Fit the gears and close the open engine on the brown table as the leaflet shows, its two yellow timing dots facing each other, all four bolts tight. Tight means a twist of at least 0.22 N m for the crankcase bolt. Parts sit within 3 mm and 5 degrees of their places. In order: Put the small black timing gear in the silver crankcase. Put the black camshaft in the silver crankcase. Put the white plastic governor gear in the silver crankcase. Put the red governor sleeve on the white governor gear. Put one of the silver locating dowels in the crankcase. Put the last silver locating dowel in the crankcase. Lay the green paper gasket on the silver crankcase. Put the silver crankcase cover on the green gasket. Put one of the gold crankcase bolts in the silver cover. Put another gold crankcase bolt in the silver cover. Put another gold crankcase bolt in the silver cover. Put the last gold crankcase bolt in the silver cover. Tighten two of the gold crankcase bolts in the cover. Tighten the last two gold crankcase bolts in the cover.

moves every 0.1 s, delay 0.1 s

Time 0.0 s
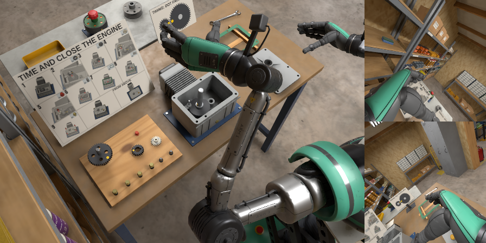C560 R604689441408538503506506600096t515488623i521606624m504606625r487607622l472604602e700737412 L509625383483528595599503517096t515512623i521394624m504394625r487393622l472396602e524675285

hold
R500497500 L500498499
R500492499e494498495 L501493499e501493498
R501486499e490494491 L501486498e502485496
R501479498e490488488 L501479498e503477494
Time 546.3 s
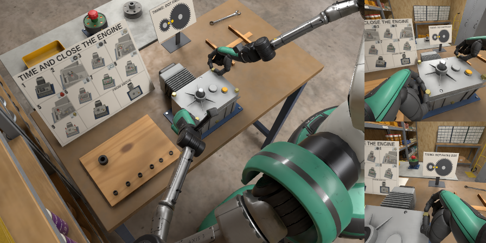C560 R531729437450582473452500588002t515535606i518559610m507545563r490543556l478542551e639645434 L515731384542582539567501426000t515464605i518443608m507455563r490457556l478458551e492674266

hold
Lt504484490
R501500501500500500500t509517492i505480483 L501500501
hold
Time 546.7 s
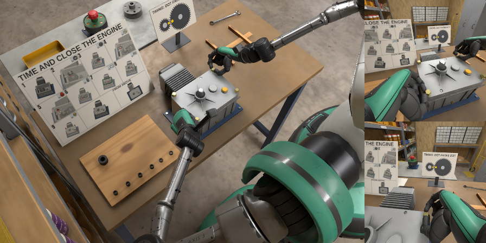C560 R531729437450582473453500588002t515535606i518559610m507545563r490543556l478542551e638645434 L515731384543582539567501426000t515464605i518443608m507455563r490457556l478458551e492673266

Lt504483490i504518489
Rt499515490i504483488 Lt503488494i503515491
Rt497510493i503485491 Li503514492
L506498499t503487493i503514491
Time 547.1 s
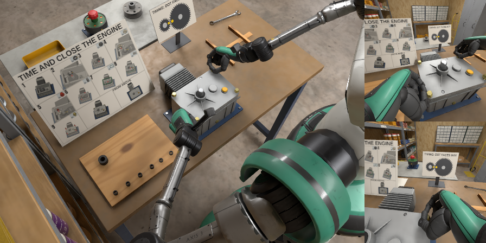C560 R529730438450582472452500588000t523544603i519554605m507545563r490543556l478542551e638645435 L514732385543582539567500426000t516458602i520449605m507455563r490457556l478458551e492673266

Rt498511492i504483490 Lt503486492i503515490
Rt499512491i504482489 Lt504486492
Rt498509494i503486492m500500501r500499501 Lt503490494i502512493m500500501r500500501l501501501
Rt496498499i501498497m500500502r500500503l500500503 Lt502501500i500500498m500501505r500501504l501502503
Rt495488501i499509500m500497508r500498505l501498507 Lt501510501i498489501m500502508r500502508l501503506
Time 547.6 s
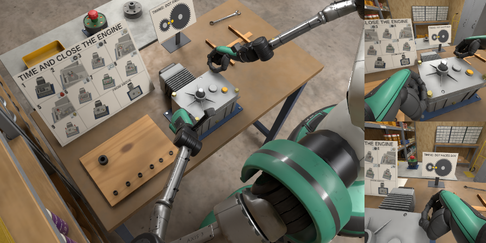C560 R530729438450582473453500588000t522544605i519554607m507545563r490543557l478542551e638645434 L514731384543582539567500426000t516457604i520448606m507455564r490457556l478459551e492673266

R506500498t495485502i498512500m500499506r500498508l501497507 Lt501512502i498486502m500500506r500501505l500501505
Rt495486503i498511501m500500506 Lt501515505m499500504l500501503
Rt496488503i499505501m500501505r500499504l500499502 Lt502513505r500500502l500500502
Rt499496501i500501500l500500501 Lt501505502m500500503
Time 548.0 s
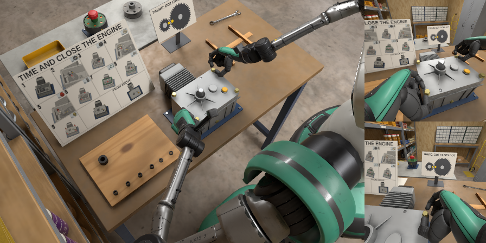C560 R532729437450582473453500588012t517528607i517567608m507544572r490540565l479539559e639645434 L516731384543582539567501425012t517473607i518434608m506456572r490459563l478461557e492674266

Rt501500500i500499500 Lt500499500m500500503r500500502l500500502
Lr500500502
hold
Lr500501501
